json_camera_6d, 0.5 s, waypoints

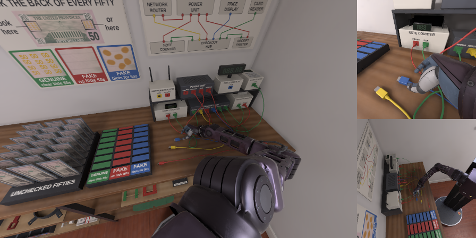R 28 99 722, -63 63 45, -20 -70 69, 19, tips 13 17 104, 13 61 105, 6 36 62, -8 34 56, -18 33 50. Base. Head -52 45. Camera 623, 0 -71 -71
{"arm": {"position": [0.028, 0.099, 0.722], "rotation": [-0.749, -0.343, -0.567, -0.203, -0.696, 0.689], "gripper": 0.019, "thumb": [0.013, 0.017, 0.104], "index": [0.013, 0.061, 0.105], "middle": [0.006, 0.036, 0.062], "ring": [-0.008, 0.034, 0.056], "little": [-0.018, 0.033, 0.050]}, "base": [0.000, 0.000, 0.000], "head": [-0.908, 0.784]}

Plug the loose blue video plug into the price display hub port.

{"arm": {"position": [0.002, 0.119, 0.737], "rotation": [-0.755, -0.355, -0.552, -0.186, -0.690, 0.699], "gripper": 0.019, "thumb": [0.013, 0.017, 0.104], "index": [0.013, 0.061, 0.105], "middle": [0.005, 0.037, 0.061], "ring": [-0.008, 0.034, 0.055], "little": [-0.018, 0.033, 0.049]}, "base": [0.000, 0.000, 0.000], "head": [-0.906, 0.784]}
